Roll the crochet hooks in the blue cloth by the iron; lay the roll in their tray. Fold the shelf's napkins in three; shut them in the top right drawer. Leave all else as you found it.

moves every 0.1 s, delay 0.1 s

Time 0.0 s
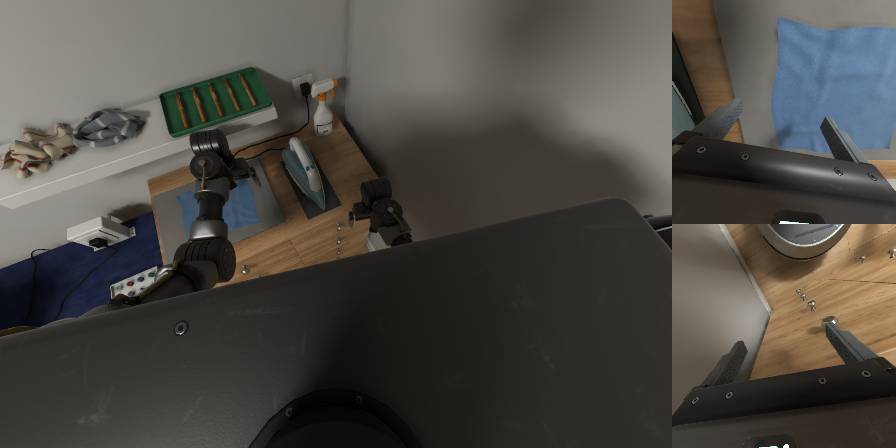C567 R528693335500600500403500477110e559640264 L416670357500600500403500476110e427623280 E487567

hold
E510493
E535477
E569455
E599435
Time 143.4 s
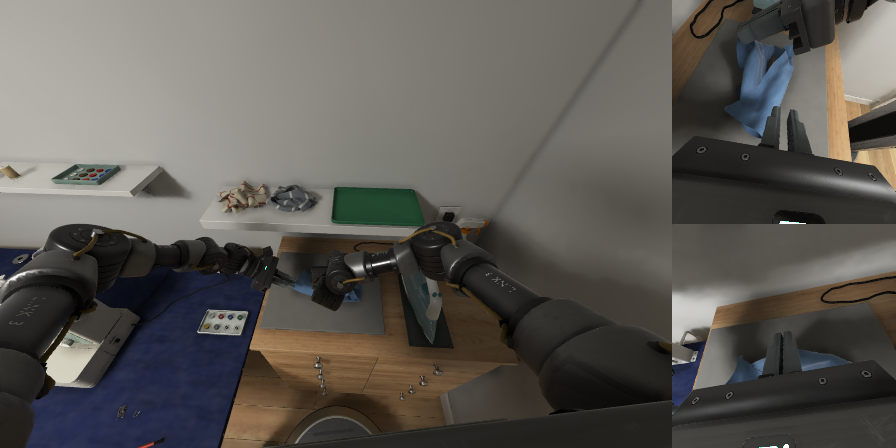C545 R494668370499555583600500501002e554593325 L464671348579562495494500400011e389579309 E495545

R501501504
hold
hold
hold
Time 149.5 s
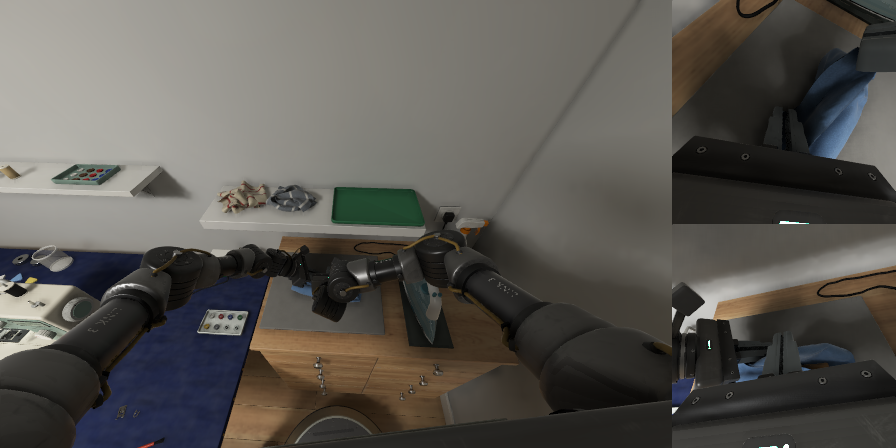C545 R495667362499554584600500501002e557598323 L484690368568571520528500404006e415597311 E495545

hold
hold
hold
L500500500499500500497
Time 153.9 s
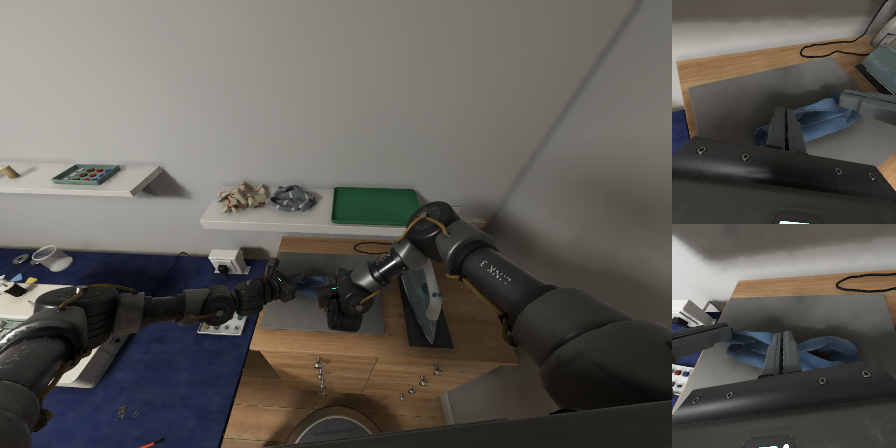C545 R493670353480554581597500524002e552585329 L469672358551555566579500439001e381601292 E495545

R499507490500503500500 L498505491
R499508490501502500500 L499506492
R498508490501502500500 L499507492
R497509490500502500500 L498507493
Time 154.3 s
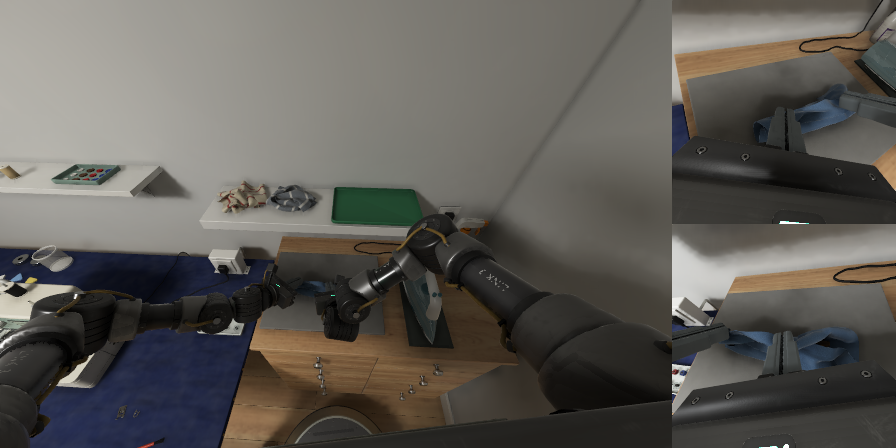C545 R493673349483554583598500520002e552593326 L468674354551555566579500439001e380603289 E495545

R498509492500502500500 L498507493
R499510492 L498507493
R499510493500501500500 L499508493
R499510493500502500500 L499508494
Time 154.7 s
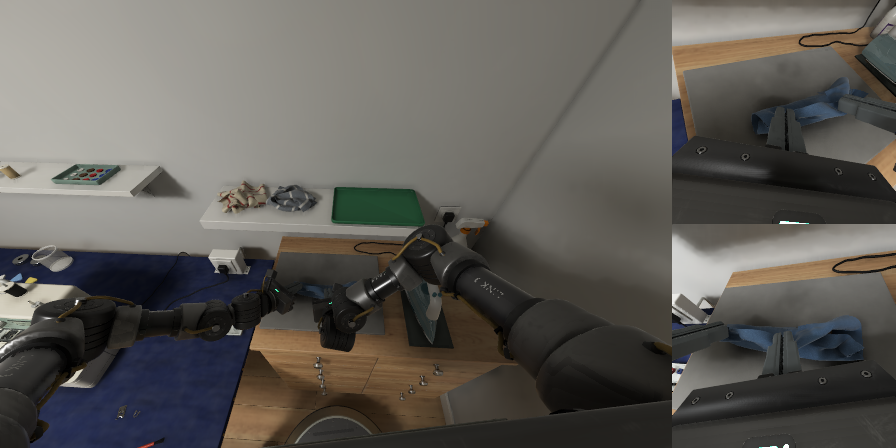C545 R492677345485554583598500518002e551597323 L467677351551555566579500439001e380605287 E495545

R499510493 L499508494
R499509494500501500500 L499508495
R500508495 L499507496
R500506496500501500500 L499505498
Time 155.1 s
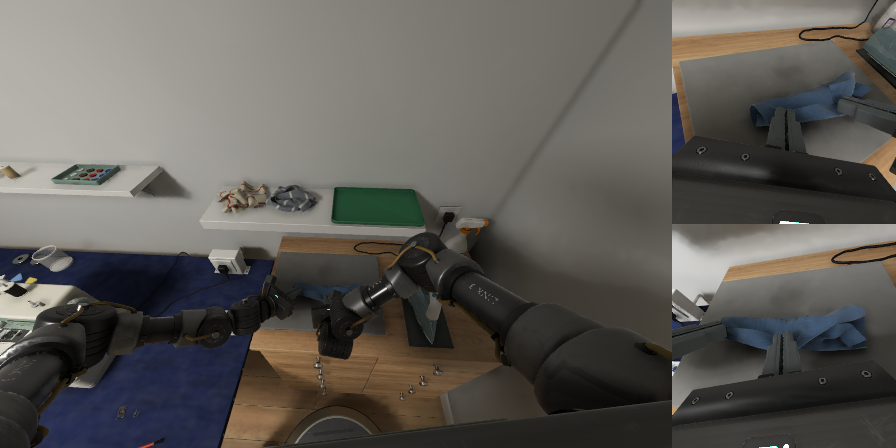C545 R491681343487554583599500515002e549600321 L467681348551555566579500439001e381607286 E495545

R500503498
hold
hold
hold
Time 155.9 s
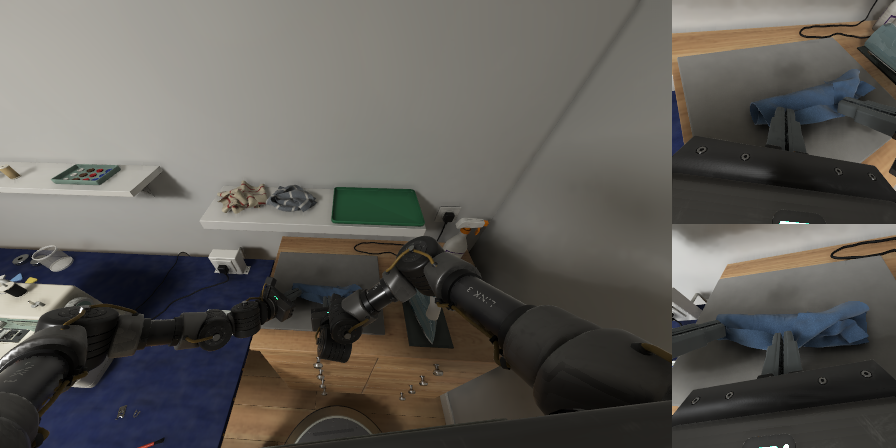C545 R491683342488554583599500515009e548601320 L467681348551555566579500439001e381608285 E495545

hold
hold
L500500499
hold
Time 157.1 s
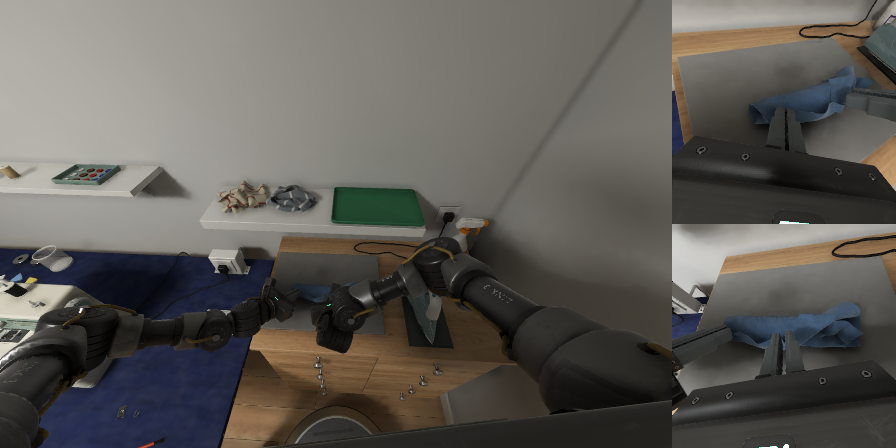C545 R491676344488566575599500517006e560602322 L467681348551555566579500439001e381608285 E495545

R499501521488497498497
R499506520488497498500
R499508519489498498500
R500511514491499498500
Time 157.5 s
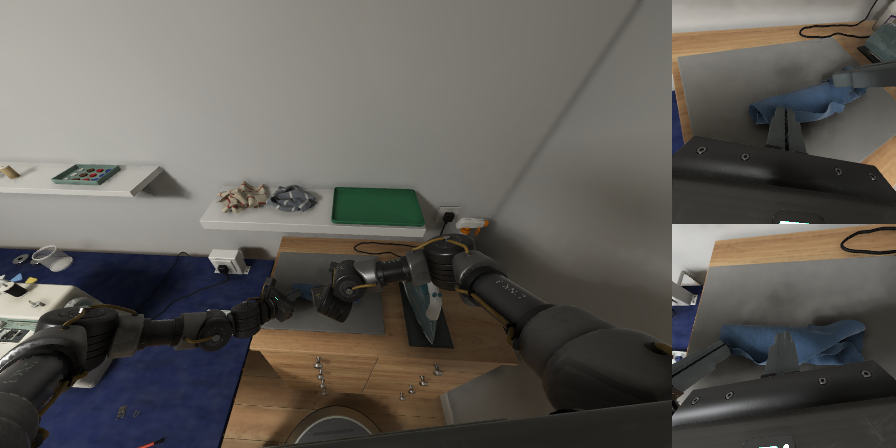C545 R491677352487576563598500520000e562600323 L467682348551555566579500439001e381608285 E495545

R500513510494499499500
R500514506
R500511503499500500500
R500506500
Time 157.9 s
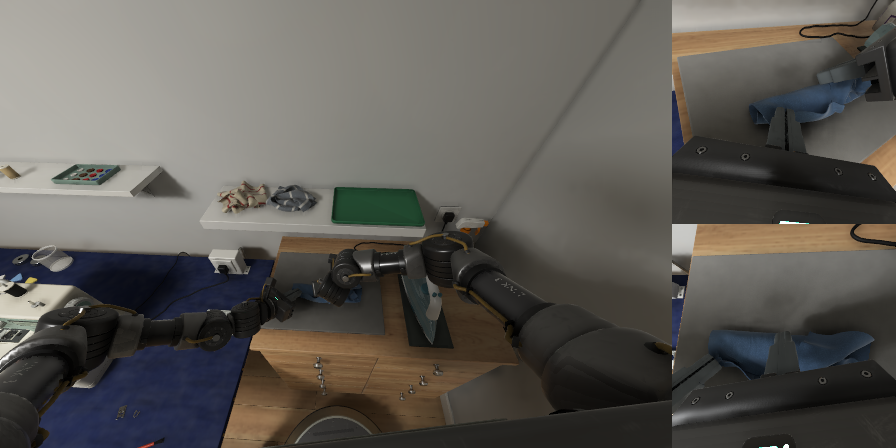C545 R491682357488582556598500522000e560599323 L467682348551555566579500439001e381608285 E495545

hold
hold
R501500500
hold
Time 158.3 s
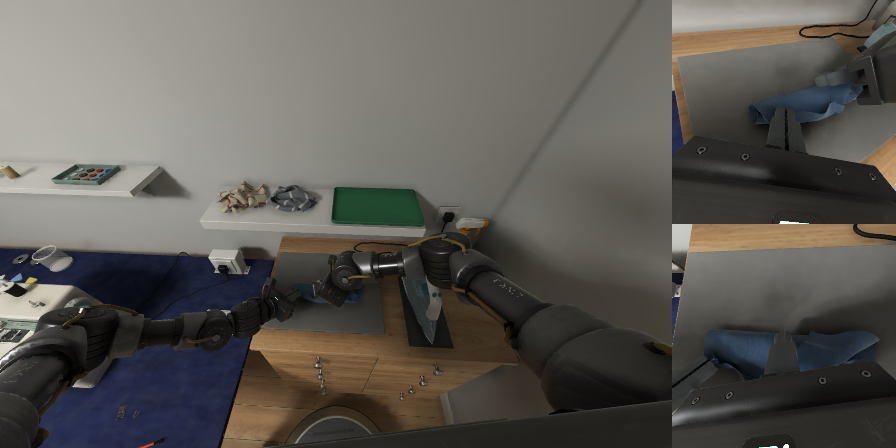C545 R491684357488582555598500521000e560599323 L467682348551555566579500439001e381608285 E495545

R502500500
R504501500
R507501501
R509501500
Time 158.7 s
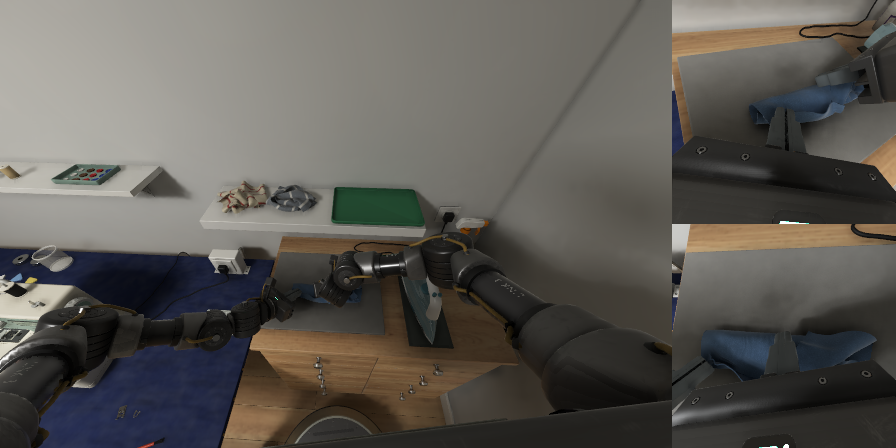C545 R493684357488582555598500521000e562599323 L467682348551555566579500439001e381608285 E495545

R510501500
R510501500
R510500500
R510499499
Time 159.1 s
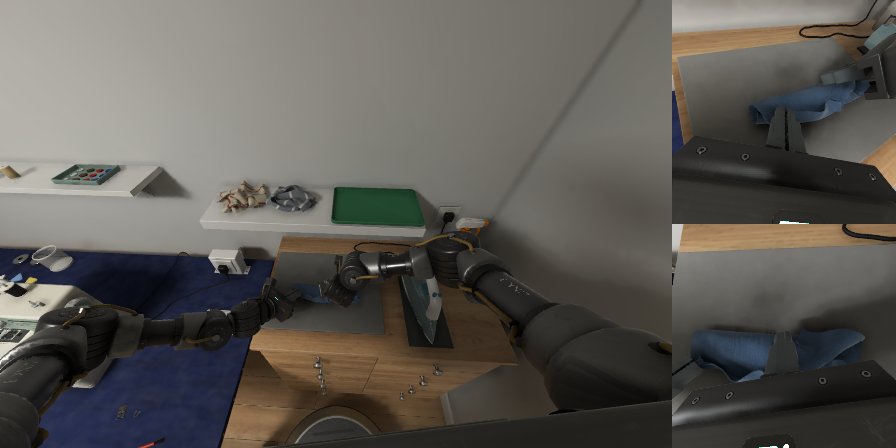C545 R497685357488582555598500522000e565599323 L467682348551555566579500439001e381608285 E495545

R511499498
R511499497
R510499497
R510499498
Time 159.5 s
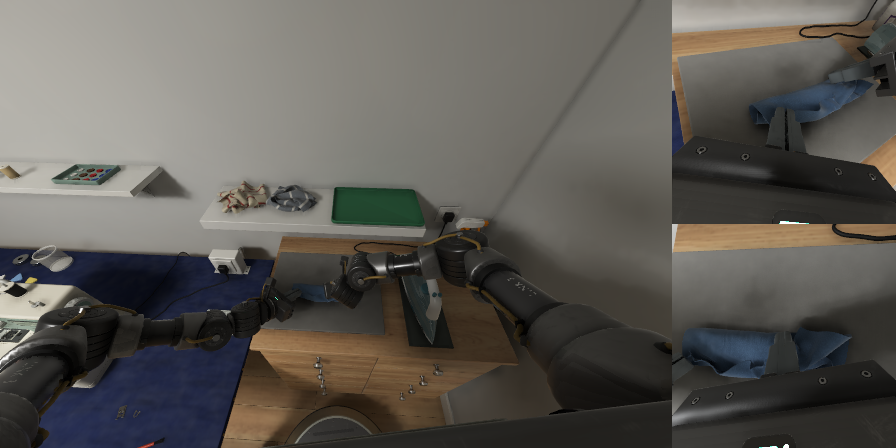C545 R501684356488582555598500521000e569598323 L467682348551555566579500439001e381608285 E495545

R510499497
R510499496
R509499495
R509499494
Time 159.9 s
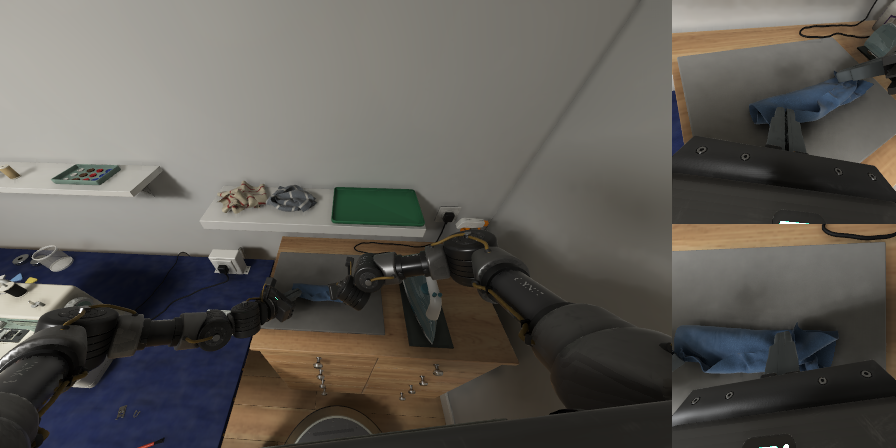C545 R505684355488582555598500521000e573598323 L467682348551555566579500439001e381608285 E495545

R509499494
R509500493
R507500493
R507500493
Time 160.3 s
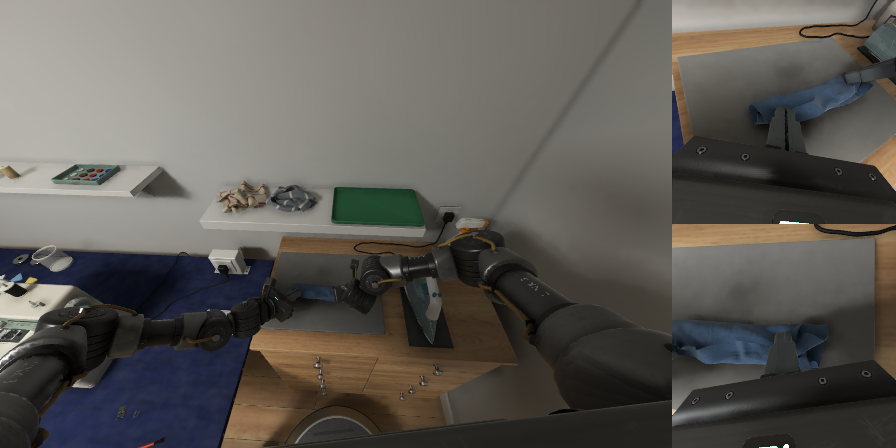C545 R509684352488582555598500521000e578598323 L467682348551555566579500439001e381608285 E495545

R507500493
R507500492
R507500491501500500500
R506500490
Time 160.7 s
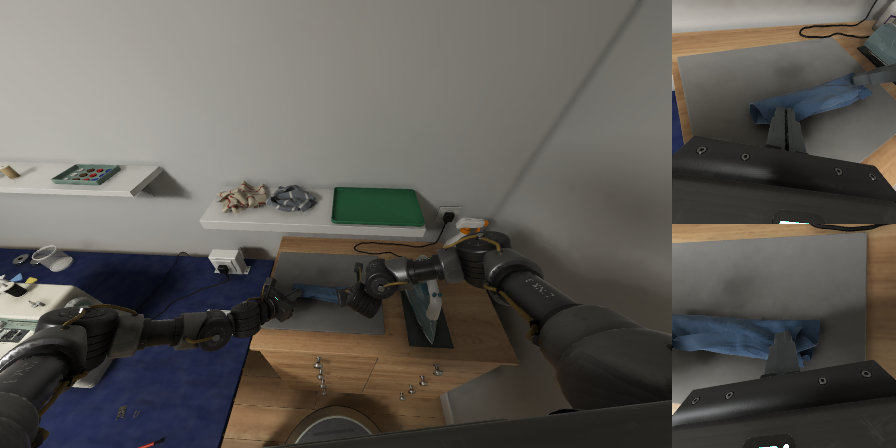C545 R511684348488582556598500521000e581598322 L467682348551555566579500439001e381608285 E495545

R505500491501500500500
R504501491
R504501491501500500500
R503501490
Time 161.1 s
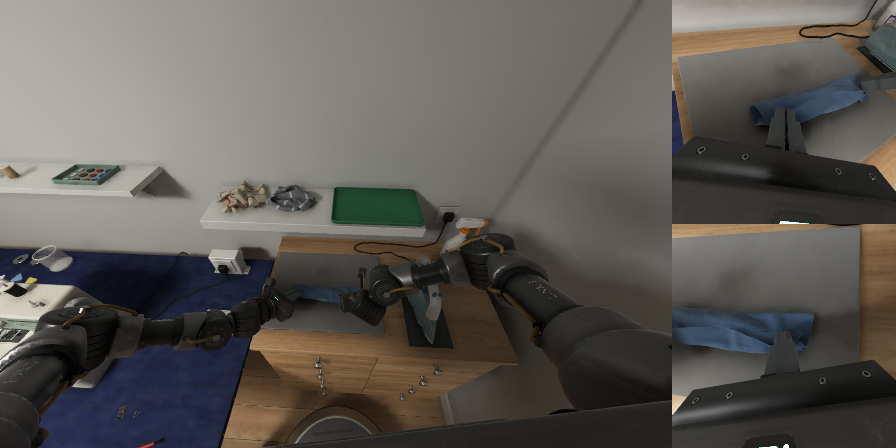C545 R513684345488582557598500522000e582598321 L467682348551555566579500439001e381608285 E495545

R503502490502500501500
R503503490
R502502491
R502502491501500500500
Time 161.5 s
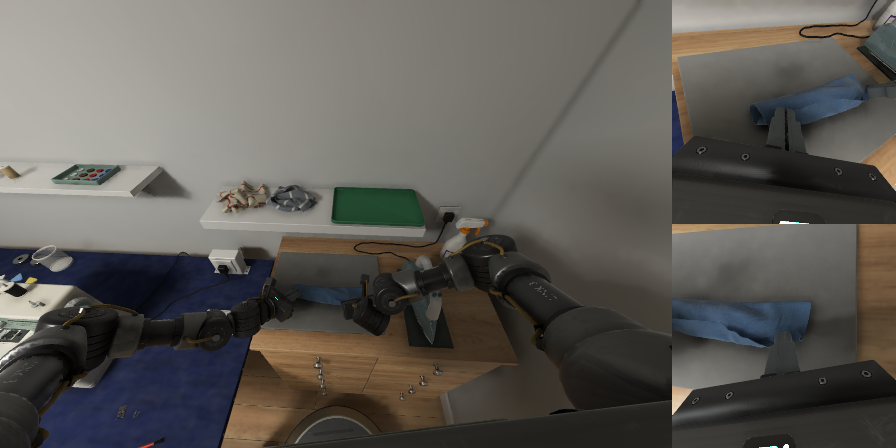C545 R514685341487580558598500521000e583599321 L467682348551555566579500439001e381608285 E495545

R501503490
R501503490501500500500
R501503491501500500500
R501503491501500500500
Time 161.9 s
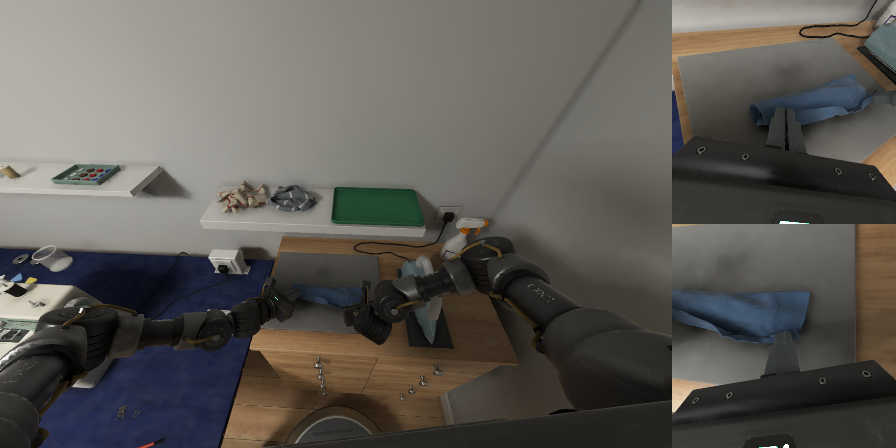C545 R515686337487579559598500521000e583600320 L467682348551555566579500439001e381608285 E495545

R500502492
R500502493501500500500
hold
hold
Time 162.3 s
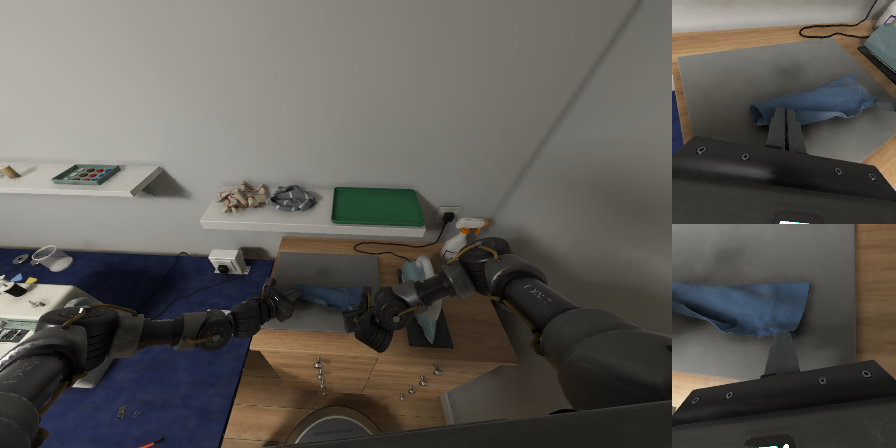C545 R515687334487579560598500521000e582601320 L467682348551555566579500439001e381608285 E495545

hold
L500502498500499500500
L500504496499498501500
L500505495498497501500e502501501
L500505495498498501500
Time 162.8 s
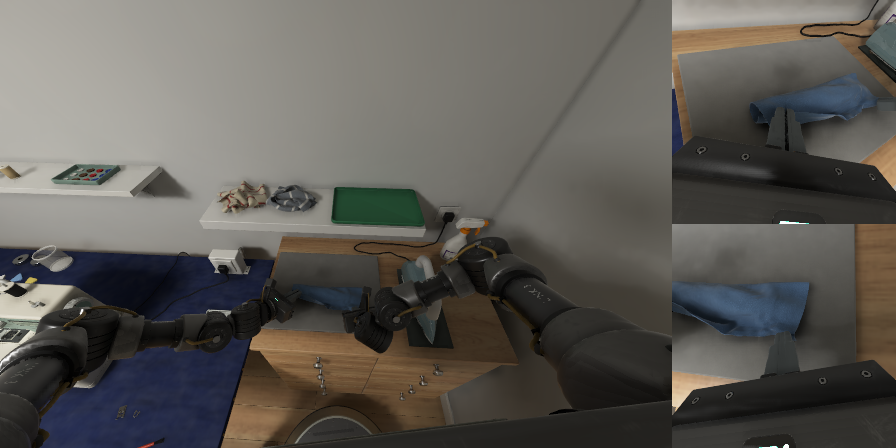C545 R515687334487579561598500521000e582601320 L466683347550556566580500440001e381608285 E495545

L500503497499499501500
hold
hold
hold
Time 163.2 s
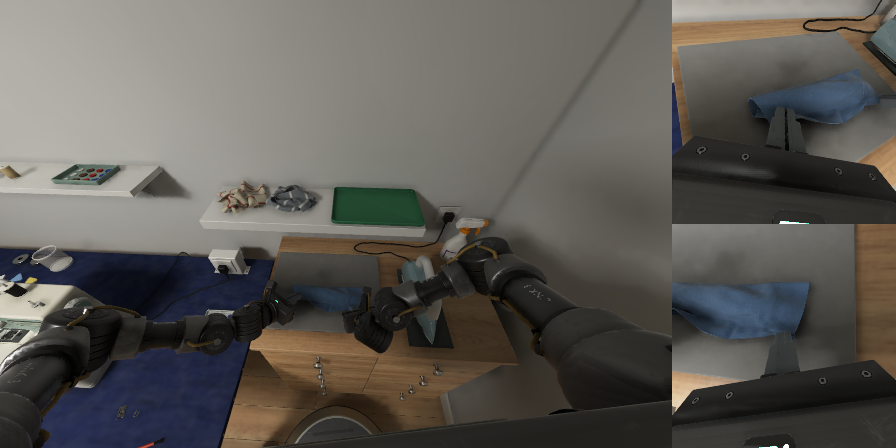C545 R515687334487579561598500521000e582601320 L466684346548557566581500441001e381608285 E495545

L500500500500500500515
hold
hold
hold
hold
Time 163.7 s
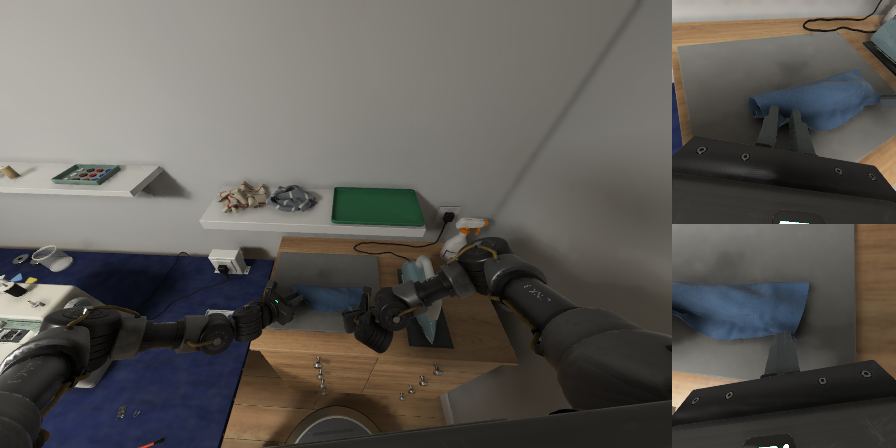C545 R515687334487579561598500521000e582601320 L466684346548557566581500441016e381608285 E495545

hold
R500495497499498500508 L498495496499499501503
R500490496498495500514 L497491493497497502508
R501486496497492499500 L496487494496496503500
R502486497496490499519 L498486497495495503505
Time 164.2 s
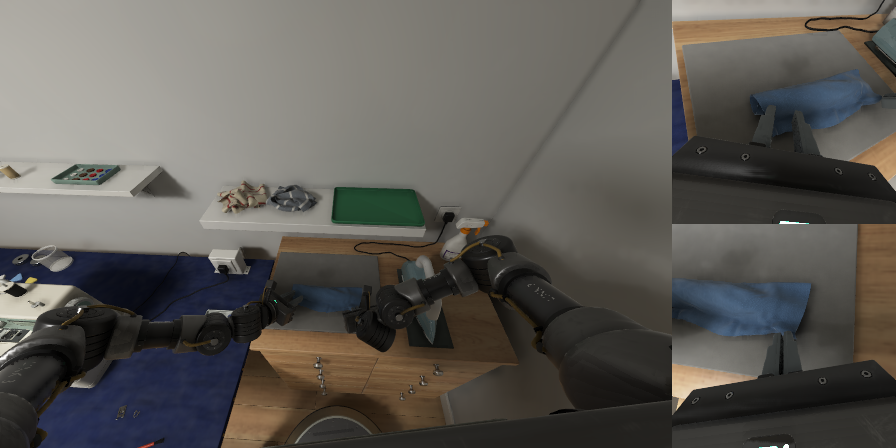C545 R515683333484580558596500528014e585598321 L466681344545561566583500444024e380606285 E495545

R502486500496487498500 L501486502494493504500
R502487503496486498507e508472512 L505488506493492504505
R502489505496485498500 L508489509493493504500
R501490506495485498508 L508491510493493503505
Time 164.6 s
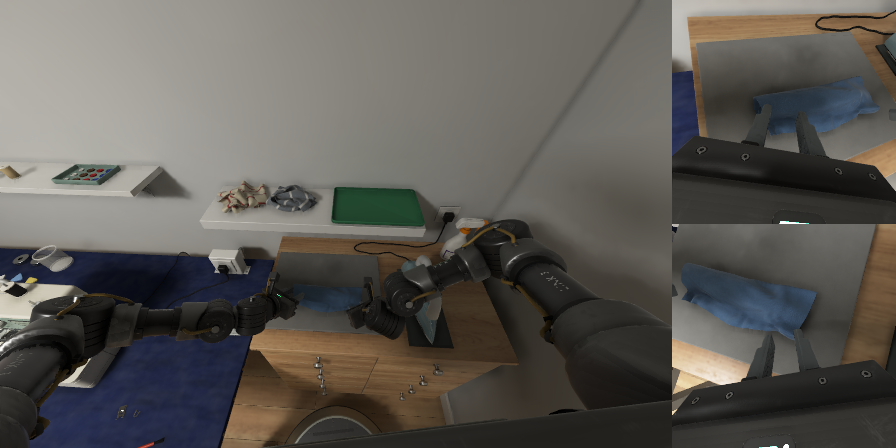C545 R516678333475584549589499546028e589588325 L467675346535569564588499453034e381603290 E495545

R501491506495485498500 L508494509493492503500
R500492506496485498508 L507497509494492504500
R499493506497485497500 L508500510494493503500
R499493507497485497507 L508502511494493502504
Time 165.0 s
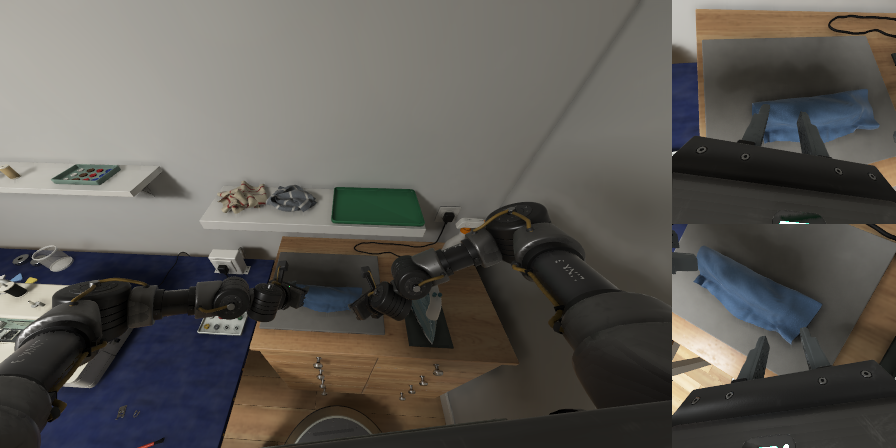C545 R516675336469587538577499564044e592580327 L470674350525576560593500463039e389602297 E495545

R499494507497484497500 L507505512494493502500
R499495507497484497509 L507506511495493502500
R499496506497485497500 L506506509495493502500
R499496505497485497504 L504505506495493502500
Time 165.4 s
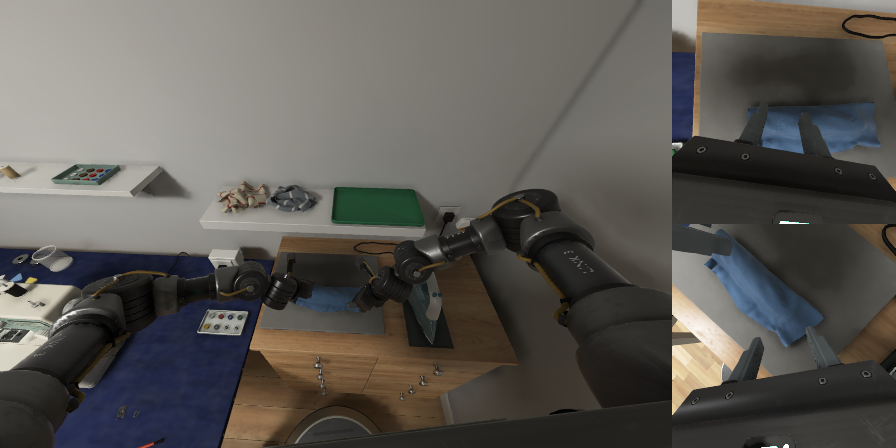C545 R515672339465590526560500580060e592574328 L473676354517581556596499472043e398604300 E495545

R500497505498485497500 L502505503496495501500
R500498505498485497505 L501505500498497501503
R500499505499485497500e491488505 L501505499
R500499505499485497504e490488505 L501505499499499500500
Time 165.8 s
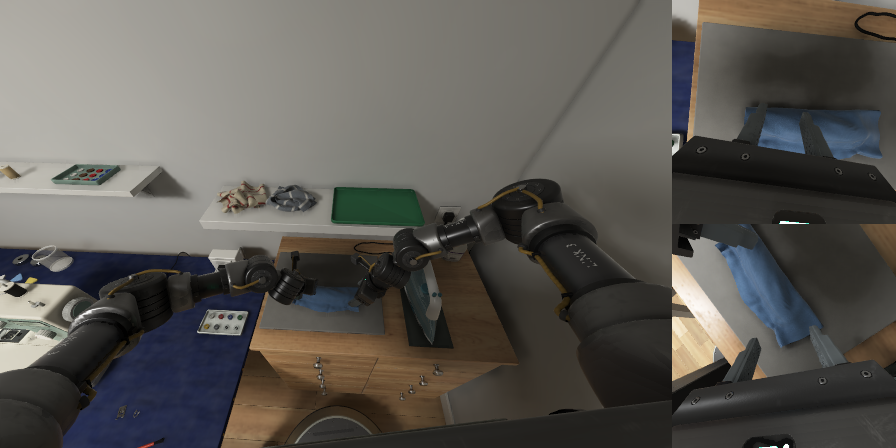C545 R515671341465592516541500591069e590569330 L474678355513583554597500477046e402605301 E495545

R500500504499484496500e491492504 L500505499
R501500504499484496504e494498502 L500505499500499500500
R501500504499485497500 L501505499500499500500
R501499504499486498500 L501505499
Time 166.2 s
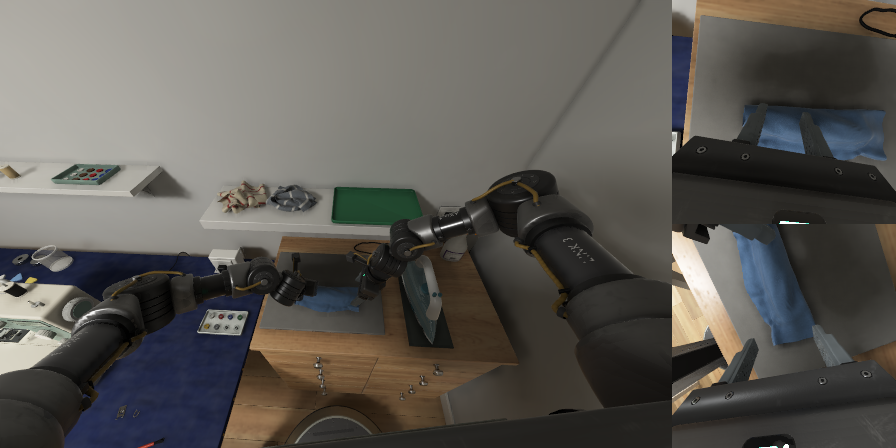C545 R516671343467594508522499598077e588567331 L474680355512583554598500479046e403606301 E495545

R502500502499489498500 L500504499499499500500
R501500502499492498500e496500501 L500503499
L500501500
R500499500500498499503
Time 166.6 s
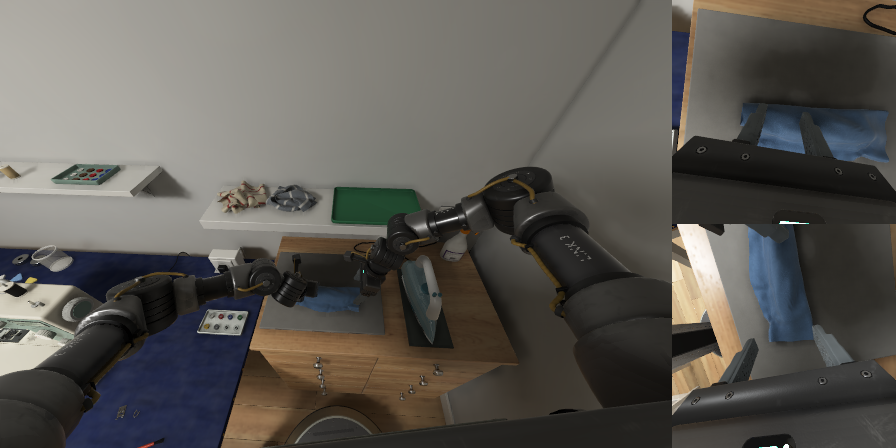C545 R516671344468595502507500600077e585566332 L474682354511584553598499480046e404607301 E495545

hold
R500500500
hold
hold
hold
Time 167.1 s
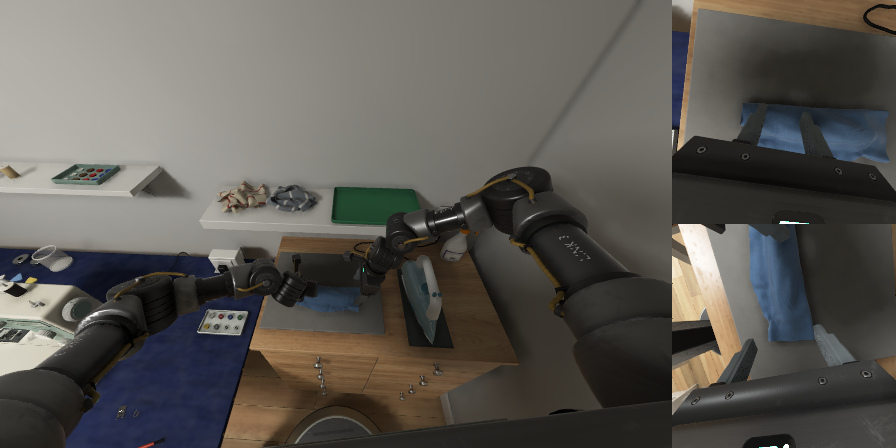C545 R516671344469595502506500600080e585566332 L474682355511584553598499480046e404607301 E495545

L500500498
L500500495
L499500492
L499500491
L499501490
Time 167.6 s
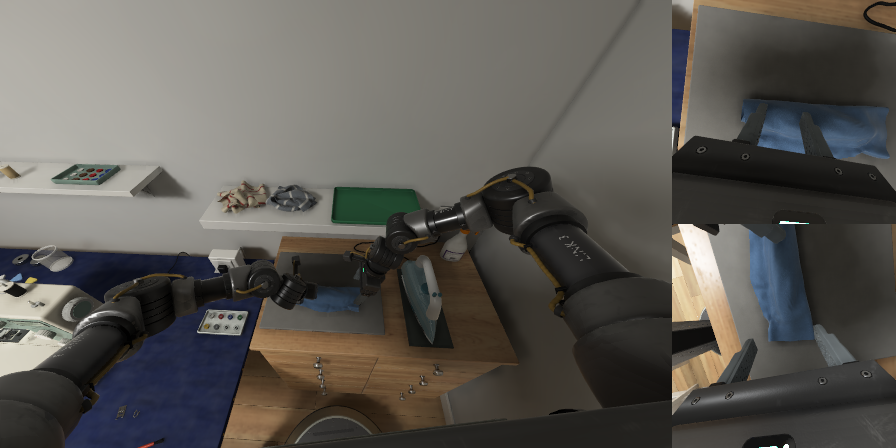C545 R516671344469595502506500600080e585566332 L474682352511584553598499480046e402607300 E495545

L500501490
L500502490
L499503490
L499504491
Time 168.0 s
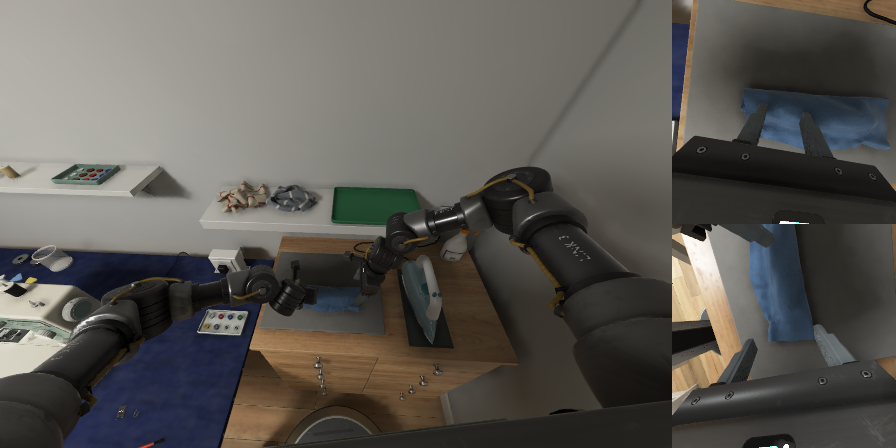C545 R516671344469595502506500600080e585566332 L474682348511584553598499480046e401608299 E495545

L500505491
L500506492
L499506493
L499507494
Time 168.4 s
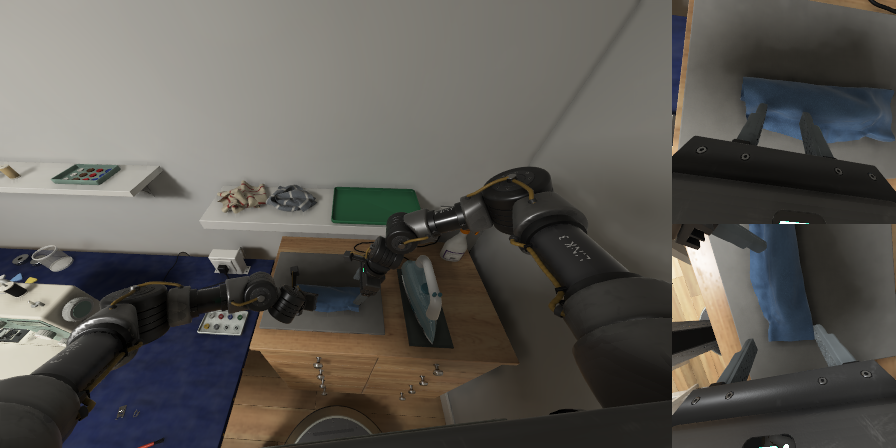C545 R516671344469595502506500600080e585566332 L474684345511584553598499480046e401610297 E495545

L500508495
L500507497
L500505498
L500503499
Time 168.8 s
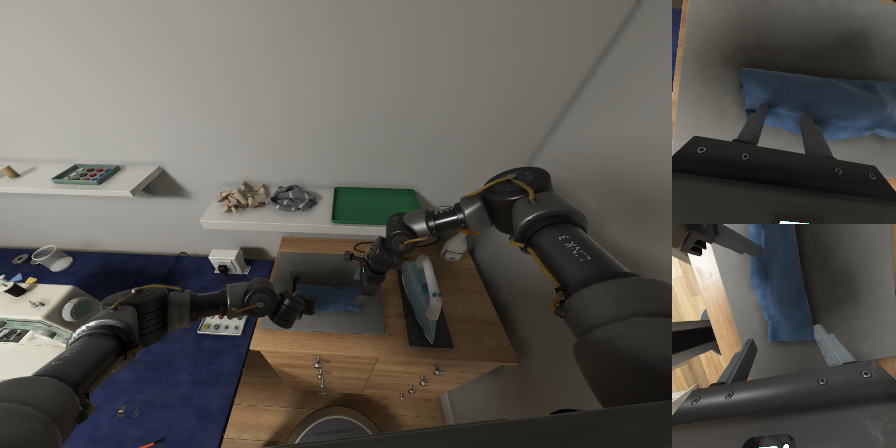C545 R516671344469595502506500600080e585566332 L473688343511584553598499480046e400611296 E495545

hold
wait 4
L500499499
hold
hold
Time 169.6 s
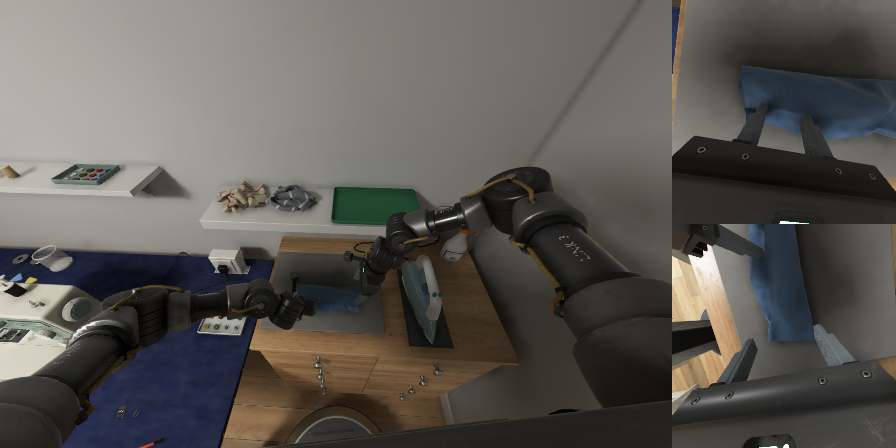C545 R516671344469595502506500600080e585566332 L473688343511584553598499480046e400611296 E495545

hold
R499500501 L498493497
R498500503500500499500 L497485495
R495500504500500498500 L493482493501501500500
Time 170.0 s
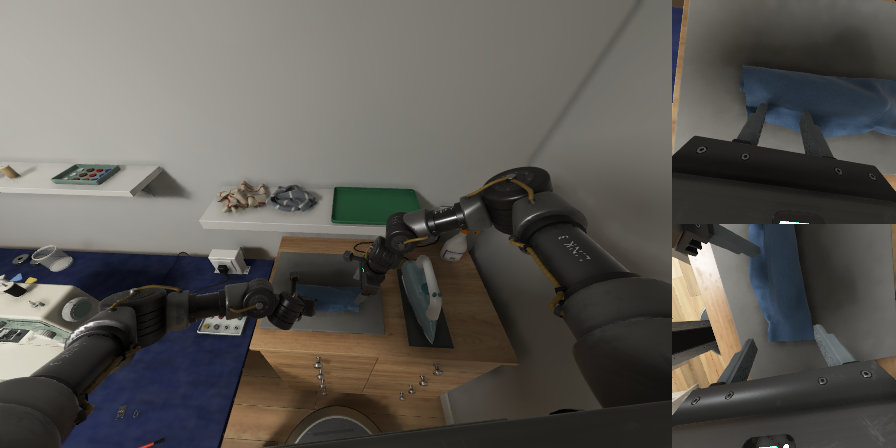C545 R516671344469595502506500600080e584566332 L473685342511584553598499480046e399610296 E495545

R490500505 L489484492
R484501505500500498500 L482486492500502500500
R479502505500500497500 L476489493499503500500
R474503506500500497500 L470492495500504500500
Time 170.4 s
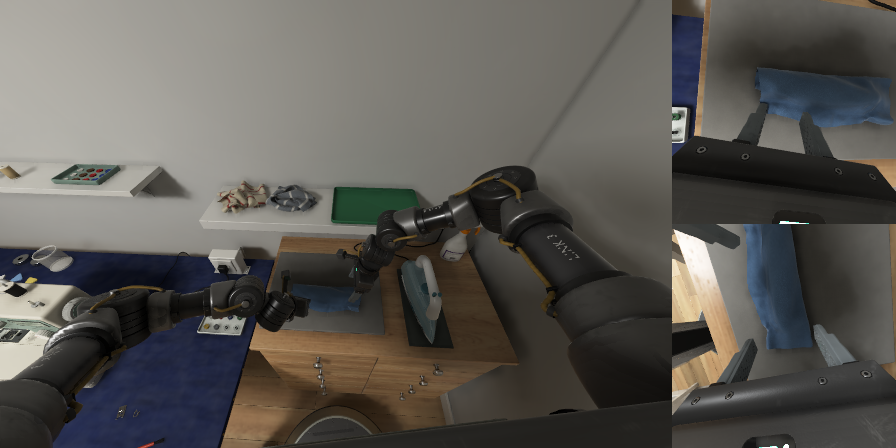C545 R511672346472596501506500600080e579566333 L467679339513584553597500477046e393608295 E495545

R471504506500500497500 L467494495500504500500
R471505505 L465495495500504500500
R473506504500501498500 L464494496500504500500
R478508503500501498500 L467494496500506500500
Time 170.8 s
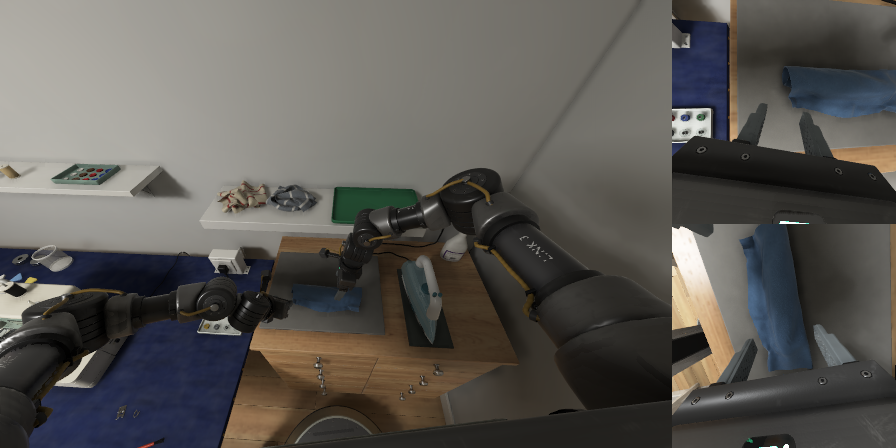C545 R500674349475597501506500600080e566568334 L454677337516584552596500472046e380602289 E495545

R482509503500500498500 L470494495500508500500e471480484
R487513502 L471494495500510500500
R489516501501500499500 L473494496500511500500
R492516500501500499500 L478496496499510500500
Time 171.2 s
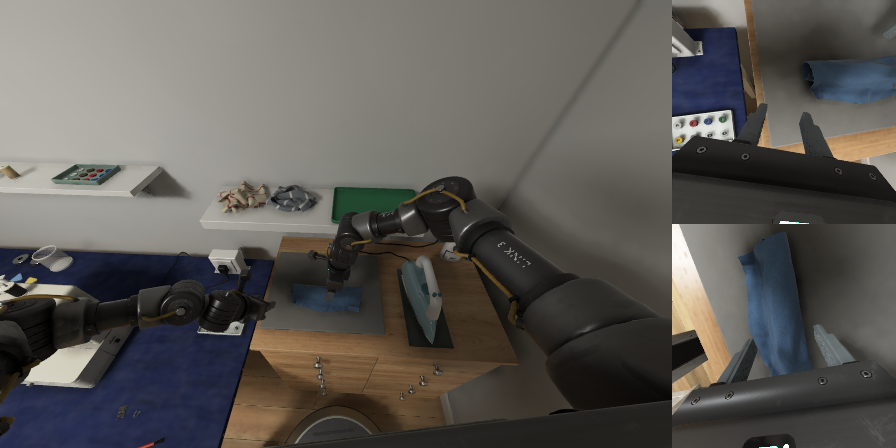C545 R492680350478598501506500600080e553573332 L439674335523584550591500458046e365593280 E495545

R495511500500500499500 L484496498500508500500
R498506500 L491498499
hold
hold
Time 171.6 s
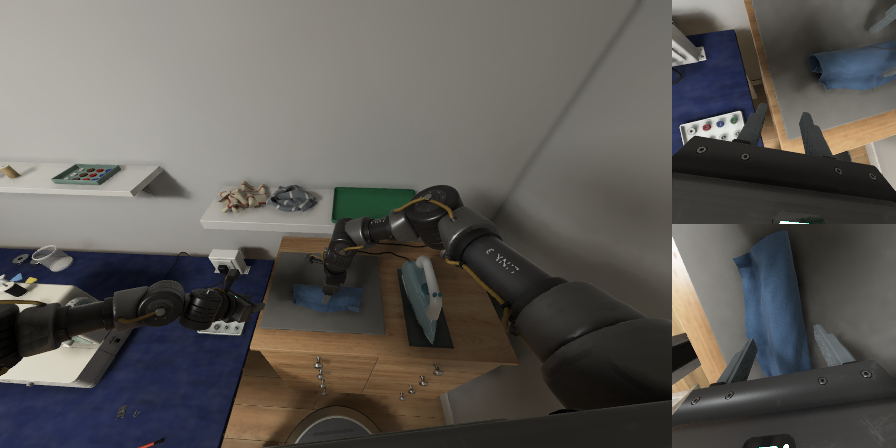C545 R490683350479598501506500600080e550576332 L435673334526584548588500452046e361590277 E495545

hold
hold
R500505500
R500510500
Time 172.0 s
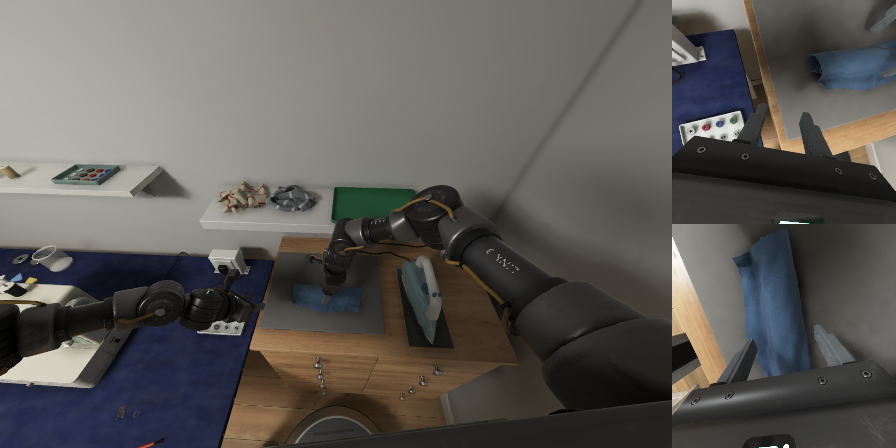C545 R490683350479598501507500600080e550576331 L435673334526584548588500452046e361590277 E495545

R500512500
R500511500
R500511500
R500511500
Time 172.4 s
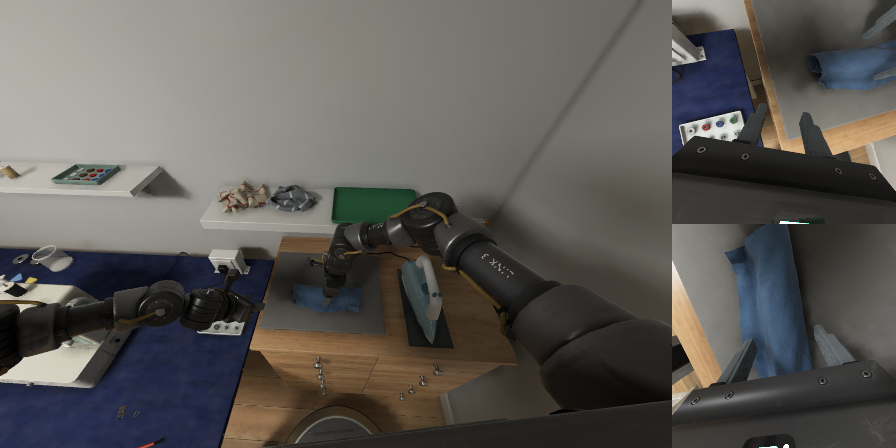C545 R490688350479598501506500600080e549580330 L435673334526584548588500452046e361590277 E495545

R500507499
R500503500
hold
hold
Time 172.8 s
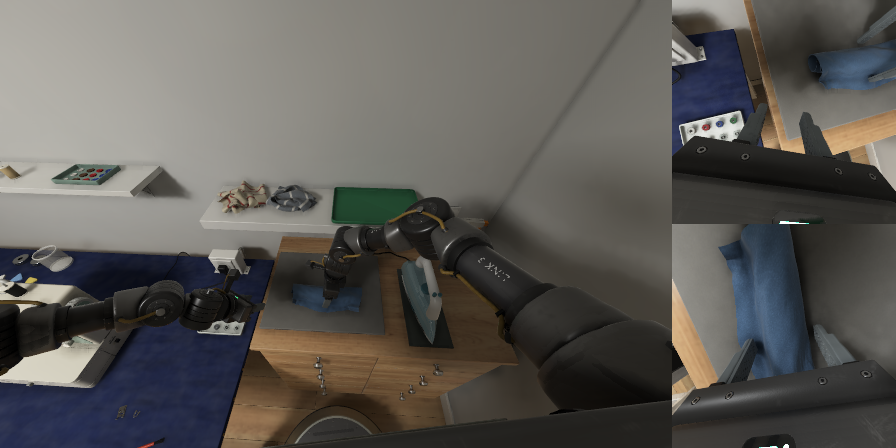C545 R490690350479598501506500600080e548582329 L435673334526584548588500452046e361590277 E495545

hold
R500499500500500500497
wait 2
R500500500500500500497
hold
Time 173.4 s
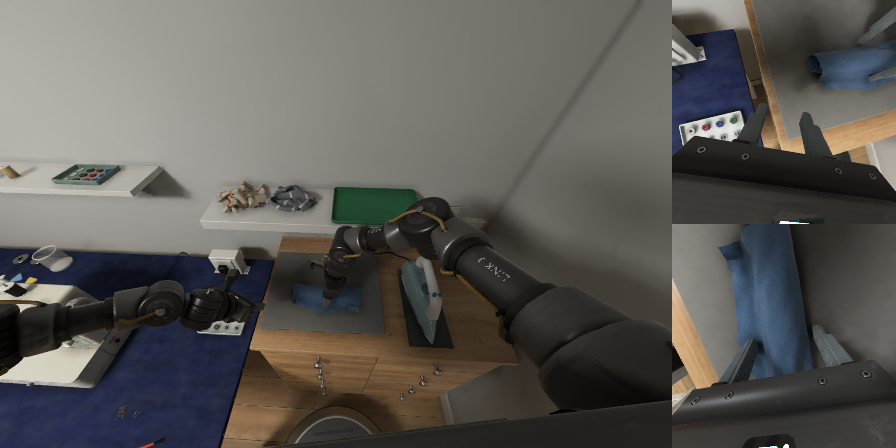C545 R490690350479598501506500600077e548582329 L435673334526584548588500452046e361590277 E495545

R500500500500500500497
hold
R501500500500500500497
hold
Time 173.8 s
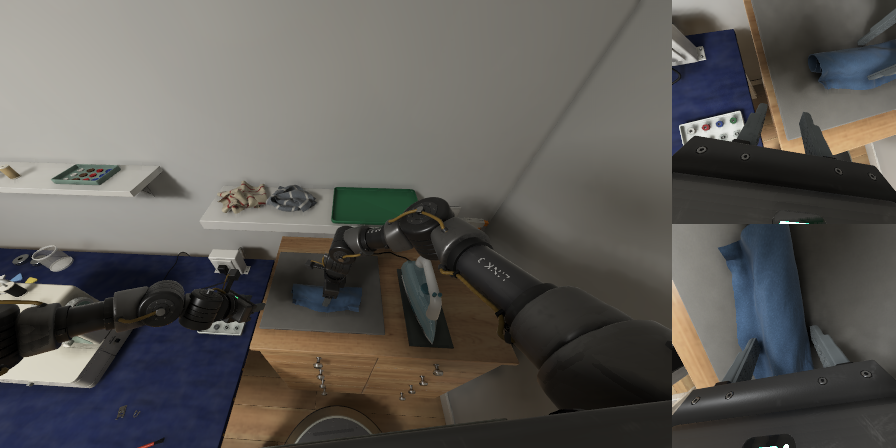C545 R490690350479598501506500600068e548582329 L435673334526584548588500452046e361590277 E495545

R500500500500500500497
hold
R500500499500500500497
hold
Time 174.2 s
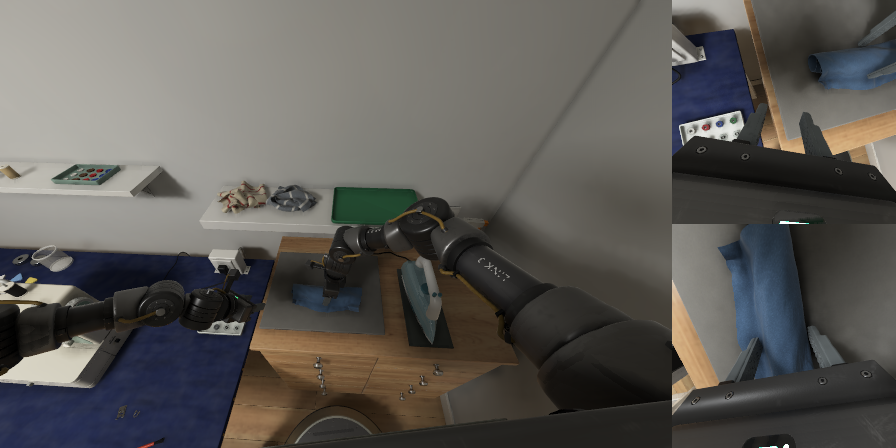C545 R490690350479598501506500600065e548582329 L435673334526584548588500452046e361590277 E495545

R500500500500500500497
hold
hold
R501500500500500500497
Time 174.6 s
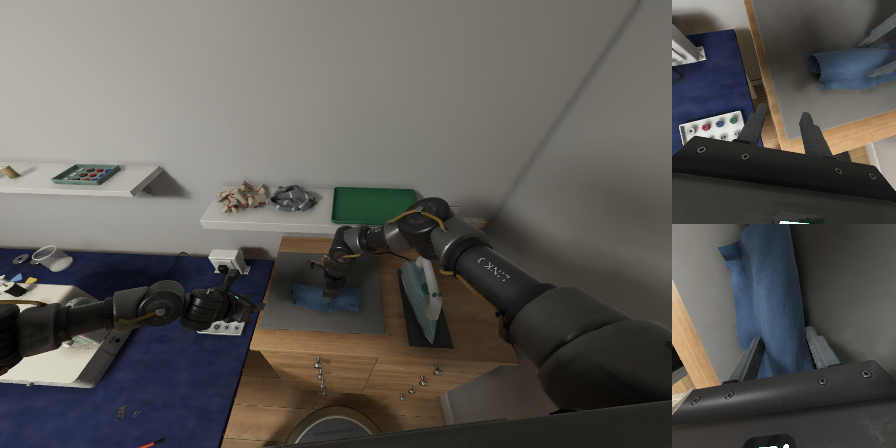C545 R490690350479598501506500600059e548582329 L435673334526584548588500452046e361590277 E495545

hold
R500499500500500500497
hold
R500500499500500500497
